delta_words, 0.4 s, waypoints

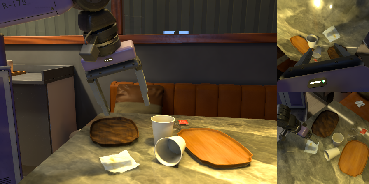R -30 136 527, 25 91 34, -97 26 2, 88. Camera 308, 0 20 98, 100 0 0

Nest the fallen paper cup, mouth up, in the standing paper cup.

R right 67 down 59 near 23 tipaway 21 cw 15 tipleft 4
